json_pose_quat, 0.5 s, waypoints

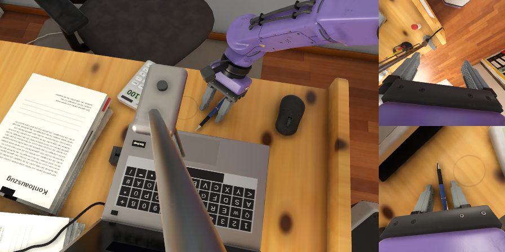R 358 -690 17, 49 12 -86, 25 -97 0, 40. L 514 -89 349, 0 0 -100, 0 100 0, 94. Camera 594 -416 712, -22 -36 -91, -83 56 -2
{"right": {"position": [0.358, -0.690, 0.017], "rotation": [0.032, -0.958, -0.120, -0.259], "gripper": 0.040}, "left": {"position": [0.514, -0.089, 0.349], "rotation": [0.001, -0.001, 1.000, -0.001], "gripper": 0.094}}

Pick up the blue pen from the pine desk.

{"right": {"position": [0.358, -0.691, 0.018], "rotation": [0.033, -0.958, -0.119, -0.258]}, "left": {"position": [0.515, -0.091, 0.348], "rotation": [0.000, -0.001, 1.000, 0.000]}}
